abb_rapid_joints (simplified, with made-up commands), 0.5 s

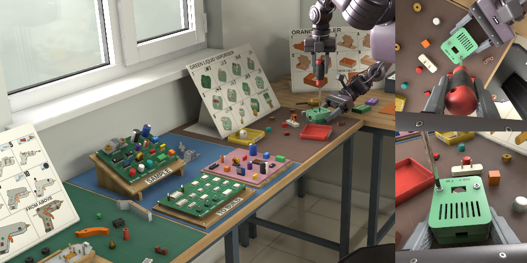R joints 61 46 -121 84 13 25 -125, 454 -67 758, 20 87 -45, 97 -23 -1, 66. L joints 125 -4 -131 98 -42 29 -46, 441 -35 953, -1 -1 -100, -84 -54 1, 33. Torso joints 743. Base. Camera -827 1508 1478, 75 -56 -36, -62 -78 -6
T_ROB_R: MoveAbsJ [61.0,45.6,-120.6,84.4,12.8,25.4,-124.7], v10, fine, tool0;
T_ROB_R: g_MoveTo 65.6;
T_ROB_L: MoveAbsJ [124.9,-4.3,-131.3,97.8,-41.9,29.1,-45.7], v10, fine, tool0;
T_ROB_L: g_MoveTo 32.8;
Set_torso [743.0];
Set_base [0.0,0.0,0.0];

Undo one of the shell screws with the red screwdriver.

T_ROB_R: MoveAbsJ [61.1,45.7,-120.6,84.6,12.7,25.3,-124.6], v10, fine, tool0;
T_ROB_R: g_MoveTo 55.8;
T_ROB_L: MoveAbsJ [125.8,-4.8,-131.7,98.4,-41.1,29.7,-107.4], v10, fine, tool0;
T_ROB_L: g_MoveTo 23.0;
Set_torso [742.0];
Set_base [-0.1,0.1,0.0];
